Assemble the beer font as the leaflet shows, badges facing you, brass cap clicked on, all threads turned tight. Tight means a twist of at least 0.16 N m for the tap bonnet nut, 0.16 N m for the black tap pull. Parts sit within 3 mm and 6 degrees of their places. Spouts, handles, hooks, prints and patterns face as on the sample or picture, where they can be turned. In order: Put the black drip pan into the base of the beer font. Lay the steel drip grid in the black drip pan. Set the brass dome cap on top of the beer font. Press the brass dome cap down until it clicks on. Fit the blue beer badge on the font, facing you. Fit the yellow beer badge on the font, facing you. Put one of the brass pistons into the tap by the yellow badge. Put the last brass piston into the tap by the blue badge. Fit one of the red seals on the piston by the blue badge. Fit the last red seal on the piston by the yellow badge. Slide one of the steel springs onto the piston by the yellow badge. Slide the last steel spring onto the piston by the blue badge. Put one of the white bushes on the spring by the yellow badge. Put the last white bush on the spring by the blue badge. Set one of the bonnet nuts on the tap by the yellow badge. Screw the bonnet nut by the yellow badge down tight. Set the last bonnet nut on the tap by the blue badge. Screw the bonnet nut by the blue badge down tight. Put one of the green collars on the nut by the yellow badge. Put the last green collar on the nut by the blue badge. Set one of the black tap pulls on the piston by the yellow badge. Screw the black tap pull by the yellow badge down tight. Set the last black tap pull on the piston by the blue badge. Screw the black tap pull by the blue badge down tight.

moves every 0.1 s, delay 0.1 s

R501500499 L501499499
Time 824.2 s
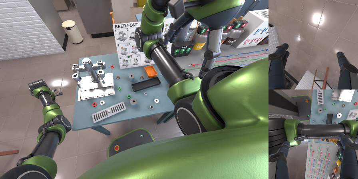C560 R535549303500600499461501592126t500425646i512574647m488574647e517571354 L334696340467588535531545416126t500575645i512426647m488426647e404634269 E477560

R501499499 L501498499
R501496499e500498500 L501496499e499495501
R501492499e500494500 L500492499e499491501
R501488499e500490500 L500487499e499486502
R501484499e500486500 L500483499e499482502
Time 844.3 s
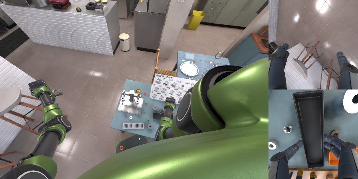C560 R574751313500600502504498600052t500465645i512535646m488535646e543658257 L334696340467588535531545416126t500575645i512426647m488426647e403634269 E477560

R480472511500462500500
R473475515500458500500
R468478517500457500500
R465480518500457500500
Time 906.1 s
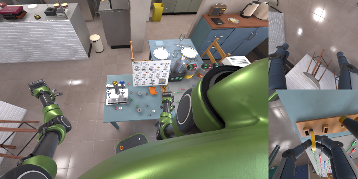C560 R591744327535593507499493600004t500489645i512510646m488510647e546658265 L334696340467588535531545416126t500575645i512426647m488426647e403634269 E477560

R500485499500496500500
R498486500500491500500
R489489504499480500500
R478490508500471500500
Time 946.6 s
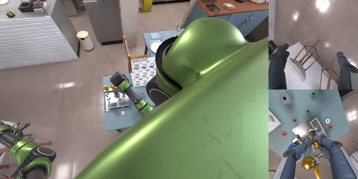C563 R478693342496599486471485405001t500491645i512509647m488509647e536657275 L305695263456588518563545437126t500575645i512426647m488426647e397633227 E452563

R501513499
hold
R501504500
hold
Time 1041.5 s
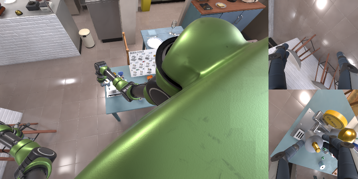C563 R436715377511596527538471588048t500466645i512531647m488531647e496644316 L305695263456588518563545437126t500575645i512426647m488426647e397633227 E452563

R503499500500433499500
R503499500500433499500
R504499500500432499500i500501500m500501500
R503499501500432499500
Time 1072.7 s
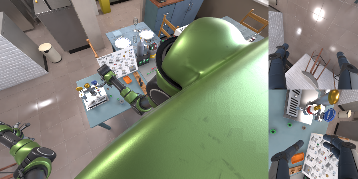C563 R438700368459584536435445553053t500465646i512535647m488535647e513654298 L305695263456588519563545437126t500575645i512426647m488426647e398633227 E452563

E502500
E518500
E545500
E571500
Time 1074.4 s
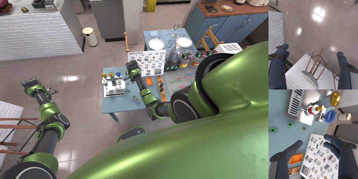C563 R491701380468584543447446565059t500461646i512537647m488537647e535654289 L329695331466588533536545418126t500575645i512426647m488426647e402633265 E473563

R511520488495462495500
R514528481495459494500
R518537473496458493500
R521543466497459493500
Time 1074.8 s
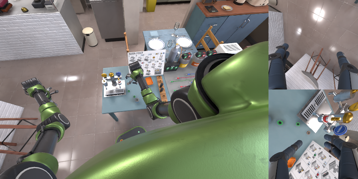C563 R495712373458589520418454535059t500461646i512537647m488537647e536654288 L329695331466588533536545418126t500575645i512426647m488426647e402633264 E473563

R523545461498460493500
R524546458499462493500
R524545457500462494500
R523544456500462493500
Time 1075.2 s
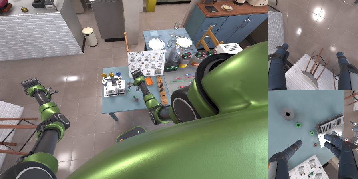C563 R502726360460592501408460499059t500461646i512537647m488537647e540656280 L329695331466588533536545418126t500575645i512426647m488426647e402633265 E473563

R521541458501460493500
R518537462502459493500
R513529470503459494500
R509519478503461494500
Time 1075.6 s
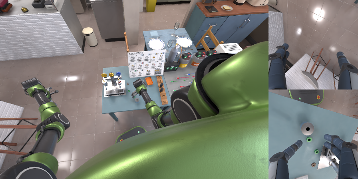C563 R509741346473595483420468449059t500461646i512537647m488537647e543657271 L329695331466588533536545418126t500575645i512426647m488426647e402633265 E473563

R505511488503470495500
R502506494502479497500
hold
R500501499501496500500
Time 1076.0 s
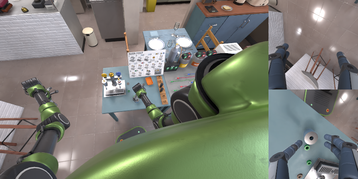C563 R510743343481596480433472431059t500461646i512537647m488537647e544657269 L329695332466588533536545418126t500575645i512426647m488426647e402633265 E473563

hold
hold
R501499499
R501500499
R500505499
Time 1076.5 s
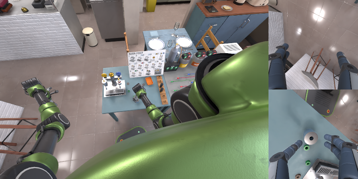C563 R510743343481596480434472430059t500461646i512537647m488537647e544657268 L329695332466588533536545418126t500575645i512426647m488426647e402633265 E473563

R499511499
R499517500
R500521500
R500520500
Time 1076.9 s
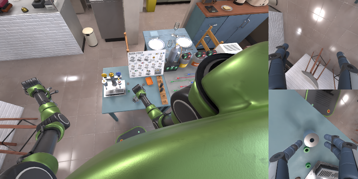C563 R510748343481596480434472431059t500461646i512537647m488537647e543657270 L329695332466588533536545418126t500575645i512426647m488426647e402633265 E473563

R501517499
R501510499
hold
hold
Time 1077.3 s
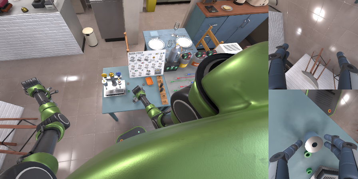C563 R510753343481596480434472431059t500461646i512537647m488537647e543657272 L329695331466588533536545418126t500575645i512426647m488426647e402633265 E473563

hold
hold
hold
R500500500
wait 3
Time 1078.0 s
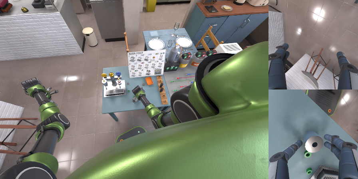C563 R509753343481596480434472431058t500462646i512537647m488537647e543657272 L329695331466588533536545418126t500575645i512426647m488426647e402633265 E473563

Rt500504500i500496500m500496500
R502500500t500505500i500495500m500495500
Rt500505500i500495500m500495500
Rt500505500i500495500m500495500
Rt500505500i500495500m500495500
R501499499t500505500i500495500m500495500
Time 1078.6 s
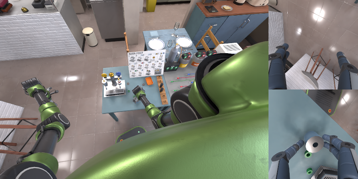C563 R510753343481596480434472431047t500467646i512532647m488532647e542657272 L329695331466588533536545418126t500575645i512426647m488426647e402633265 E473563

Rt500505500i500495500m500495500
Rt500502500i500499500m500499500
Rt500508498i500495499m500495499
Rt500514495i500490497m500490497
Rt500518494i500486496m500487496
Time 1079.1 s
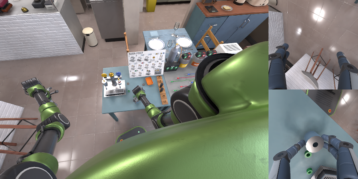C563 R510753343481596480434472431040t500471645i512529647m488528647e543657272 L329695331466588533536545418126t500575645i512426647m488426647e402633265 E473563

Rt500516495
R501494500i500486497m500487497
R499489500
R493482504500498500500
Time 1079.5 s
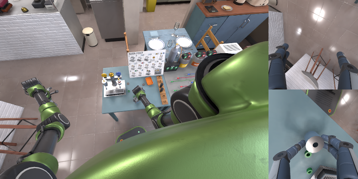C563 R510752343481596480434472431040t500472645i512529646m488528646e543657271 L329695331466588533536545418126t500575645i512426647m488426647e402633265 E473563

R485477508500497500500
R476468515500496500500
R470461520500497500500
R467454523500497500500
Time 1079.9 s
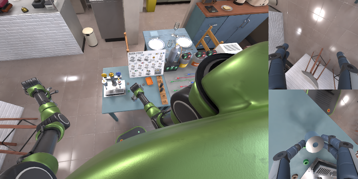C563 R503742348482596480436473428040t500472645i512529646m488528646e541657275 L329695331466588533536545418126t500575645i512426647m488426647e402633265 E473563

R467452524
R469451524499497500500
R470451525
R470451526500497501500
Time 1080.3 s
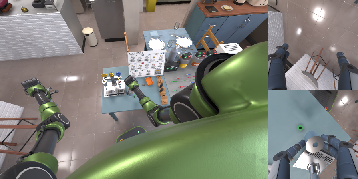C563 R491725357483596479438473426040t500472645i512529646m488528646e535655283 L329695331466588533536545418126t500575645i512426647m488426647e402633265 E473563

R470452526
R469453528500498500500
R469453529500498500500
R468455531500497500500
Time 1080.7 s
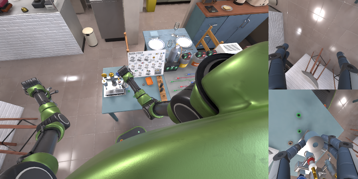C563 R479707368483596478441473424040t500472645i512529646m488528646e527652294 L329695331466588533536545418126t500575645i512426647m488426647e402633264 E473563

R468459532500497500500
R467466533500496500500
R468475532500496500500
R474488525500495501500
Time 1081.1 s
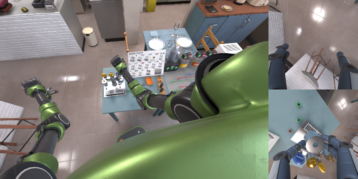C563 R469697379484596477444472422040t500472645i512529646m488528646e517644307 L329695331466588533536545418126t500575645i512426647m488426647e402633264 E473563

R483498517500496501500
hold
hold
R501500499
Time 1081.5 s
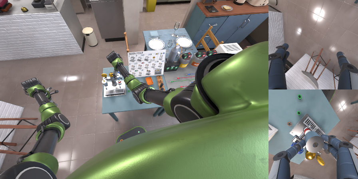C563 R464697383484596477447472420040t500472645i512529646m488528646e514640311 L329695331466588533536545418126t500575645i512426647m488426647e402633264 E473563

R501499499501500500500
hold
hold
R502502499501500499500
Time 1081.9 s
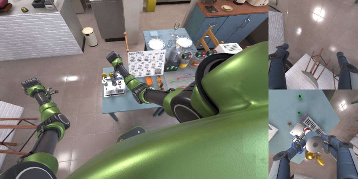C563 R464697383484596477447473420040t500472645i512529646m488528646e514640311 L329695331466588533536545418126t500575645i512426647m488426647e402633264 E473563

R502504499
R502507499501500499500
R502509499501500499500
R502516499
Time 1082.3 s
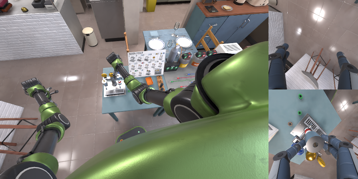C563 R464699383486597478446474420040t500472645i512529646m488528646e514640311 L329695331466588533536545418126t500575645i512426647m488426647e402633264 E473563

R501524499
R501531499
R501533500
R502528499
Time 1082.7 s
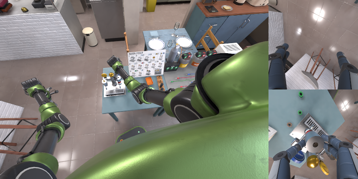C563 R464711383486597478446474420040t500472645i512529646m488528646e513640311 L329695331466588533536545418126t500575645i512426647m488426647e402633264 E473563

R501521500
R501511499
R501504499
hold
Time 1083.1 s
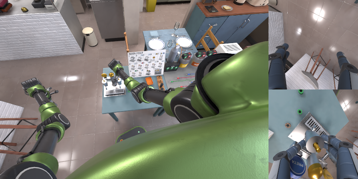C563 R464715383486597479446475420039t500472645i512529647m488528647e513639312 L329695331466588533536545418126t500575645i512426647m488426647e402633264 E473563

hold
hold
R502500499500512501500
R503500499500526501500
R503500498500544501500
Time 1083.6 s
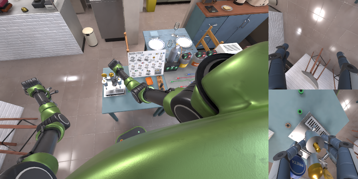C563 R464715383485597480441475423039t500472644i512529647m488528647e513639312 L329695331466588533536545418126t500575645i512426647m488426647e402633264 E473563

R503500497499557501500
R503500497499564501500
R503500496499567501500
R502499496499567500500
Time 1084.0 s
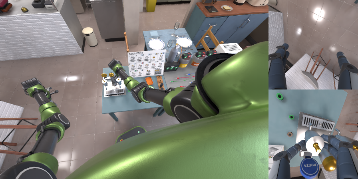C563 R465715383475597494406474477039t500472644i512529647m488528647e512638313 L329695331466588533536545418126t500575645i512426647m488426647e402633264 E473563

R501499496499567500500
R500499497499567501500
R500499497500567501500
R499499497500567501500
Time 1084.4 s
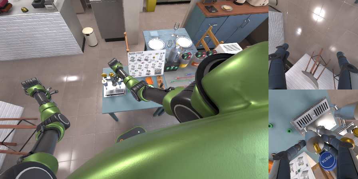C563 R465715382479597514419475552039t500472644i512529647m488528647e511637314 L329695331466588533536545418126t500575645i512426647m488426647e402633264 E473563

R499499498500567501500
R499499498500567502500
R498499499500568502500
R498499500500568501500
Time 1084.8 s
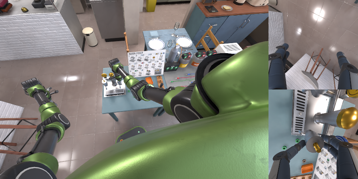C563 R464715382496597525482474595039t500472644i512529647m488528647e512637315 L329695331466588533536545418126t500575645i512426647m488426647e402633264 E473563

R498499500500568501500
R498499501500567501500
R499499501501567501500
R499499502501567501500
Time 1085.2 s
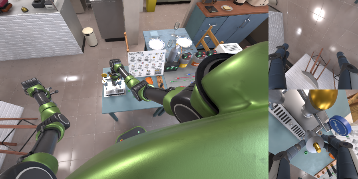C563 R464715382516597520557475578039t500472644i512529647m488528647e513638314 L329695331466588533536545418126t500575645i512426647m488426647e402633264 E473563

R500499502501567501500
R500499503501567501500
R501499503500566501500
R501499503500558500500
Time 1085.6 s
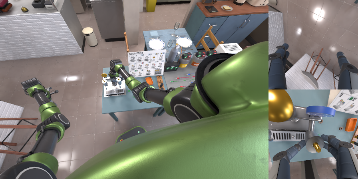C563 R463715382526597503596474512039t500472644i512529647m488528647e514640312 L329695331466588533536545418126t500575645i512426647m488426647e402633264 E473563

R502499502500547500500t500514497i500486496m500486496
R501499501501529500500
R501499500501514500500
hold
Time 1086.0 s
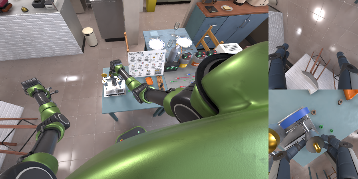C563 R463715383523597490589475463039t500472645i512528647m488528647e515640312 L329695331466588533536545418126t500575645i512426647m488426647e402633265 E473563

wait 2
R502500500t500507498i500493498m500493498
Rt500499500i500499500m500499500
R502500500500498499500t500498500i500501500m500501500
R502500499500496499500t500497500i500502500m500502500
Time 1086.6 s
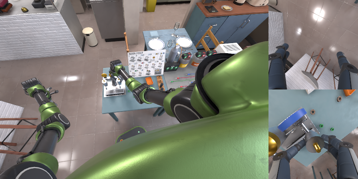C563 R463715383523597490589475461042t500470645i512530647m488530647e514640312 L329695331466588533536545418126t500575645i512426647m488426647e402633265 E473563

R501500498500485499500t500497500i500503500m500503500
R501499497500473499500
R502499496500456499500m500502500
R502499496500444499500
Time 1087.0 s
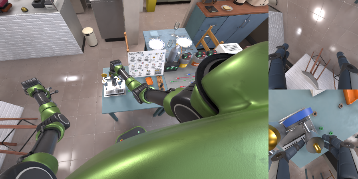C563 R463715382527596499596473495048t500467645i512532647m488532647e514640312 L329695331466588533536545418126t500575645i512426647m488426647e402633264 E473563

R502499496500436500500t500499501
R502499497500434500500
R503499497500433500500
R503499498500433499500
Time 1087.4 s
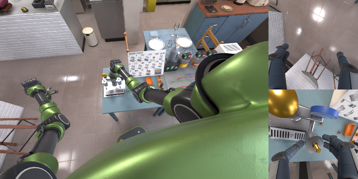C563 R464715382521596517577473558049t500466646i512533647m488533647e514639313 L329695331466588533536545418126t500575645i512426647m488426647e402633264 E473563

R504499498500433499500t500499500
R503499498500433499500
R504500498500433499500
R503500499500433499500
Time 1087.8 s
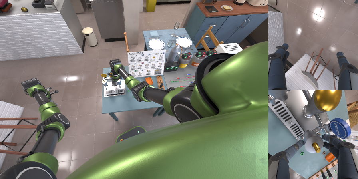C563 R464715382503596527510473596050t500466646i512533647m488533647e513638314 L329695331466588533536545418126t500575645i512426647m488426647e402633264 E473563

R504499500500434499500
R503499500500434500500
R503499501500433500500
R502499501500433500500
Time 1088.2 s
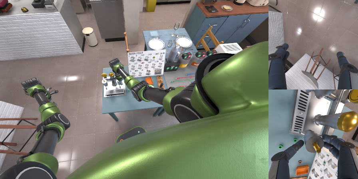C563 R465716382482596521438473574050t500466646i512533647m488533647e512638314 L329695331466588533536545418126t500575645i512426647m488426647e402633264 E473563

R502499501501433499500
R502499501501433499500
R502499501501433499500
R501499501500433500500
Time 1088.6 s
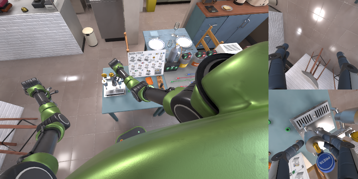C563 R465715383473596499404473496050t500466646i512533647m488533647e512638313 L329695331466588533536545418126t500575645i512426647m488426647e402633264 E473563

R501499501500433500500
R500499501500434500500
R501499501501442499500
R500499501501453499500
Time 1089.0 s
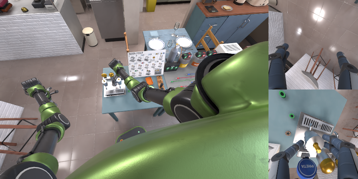C563 R464715383481596480433472431050t500466646i512533647m488533647e512639313 L329695331466588533536545418126t500575645i512426647m488426647e402633264 E473563

R501500500501471500500
hold
hold
hold
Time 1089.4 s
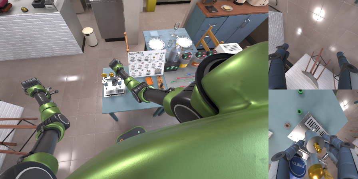C563 R464716383485596477447473420050t500466646i512533647m488533647e513639313 L329695331466588533536545418126t500575645i512426647m488426647e402633264 E473563

R501499499500500500500
Rt500504500i500496500m500495500
Rt500505500i500495500
R501499499500501500500t500505500i500495500m500495500
R502499499500502500500t500505500i500500499m500500499
Rt500504499i500497499m500497499
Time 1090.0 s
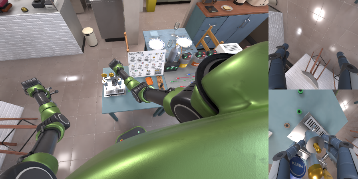C563 R464716383485596477446473420043t500469646i512530647m488530647e513639313 L329695331466588533536545418126t500575645i512426647m488426647e402633264 E473563

R502499499500502500500t500510497i500492498m500492498
R502499499500503500500t500515495i500487497m500487497
R502499498500513500500t500515495i500486497m500485497
R502498498500526501500t500515496i500486497
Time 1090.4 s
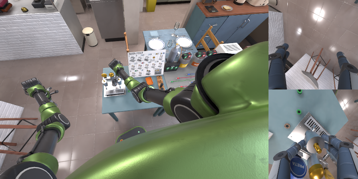C563 R465716383484596478442473423040t500472645i512529646m488529646e513639312 L329695331466588533536545418126t500575645i512426647m488426647e402633264 E473563

R502498497500543501500i500486497
R503499497500556501500
R503499497499564500500
R502499497499566500500
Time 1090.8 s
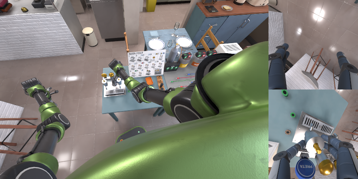C563 R465716382474596492409473470040t500471645i512528646m488528647e512639312 L329695331466588533536545418126t500575645i512426647m488426647e402633264 E473563

R501499497499567501500
R501499497500567501500
R500499497500567501500
R500499497499567501500
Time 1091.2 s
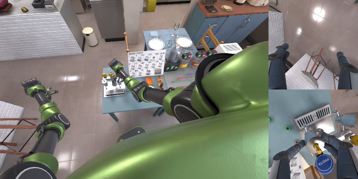C563 R465716382475596511411473536040t500471645i512528646m488528647e512638313 L329695331466588533536545418126t500575645i512426647m488426647e402633264 E473563

R499499498499567501500
R499499498500567501500
R498499499500567501500
R498499499500567501500
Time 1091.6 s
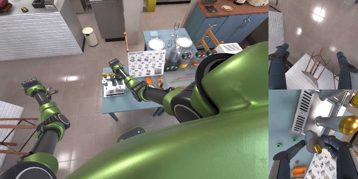C563 R464716382491596526464473589040t500471645i512528646m488528647e512638314 L329695331466588533536545418126t500575645i512426647m488426647e402633264 E473563

R498499500500567502500
R498499501501567501500
R499499501501567501500
R499499502501567501500
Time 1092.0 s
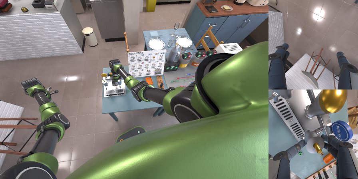C563 R464716382513596525540472587040t500471645i512528646m488528647e512638314 L329695331466588533536545418126t500575645i512426647m488426647e402633264 E473563

R500499502501567501500
R500499503501567501500
R501499503501567501500
R501499503501565501500
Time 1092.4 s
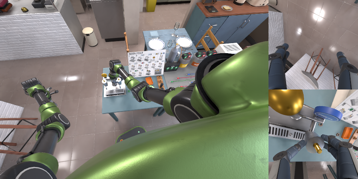C563 R463716382528596505594472522040t500471645i512528646m488528647e513639313 L329695331466588533536545418126t500575645i512426647m488426647e402633264 E473563

R502499502501558501500
R502499502501547500500
R502499501501529500500
hold
